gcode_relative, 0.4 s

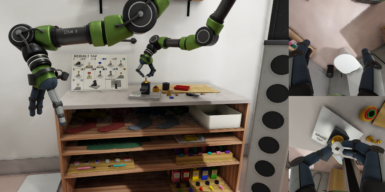R 634 -195 134, 2 1 -100, -45 -89 -2, 22, tips 0 -20 129, 12 19 130, -12 20 130. L 443 593 129, 0 0 -100, -100 0 0, 126, tips 0 75 145, 12 -74 147, -12 -74 147. Base. Camera -142 906 344, 56 -79 -24, -81 -58 1

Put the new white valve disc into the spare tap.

T1 G91 G1 X-0.4 Y-0.3 Z-3.3 A1.4 B-0.5 C0.0 S7.4
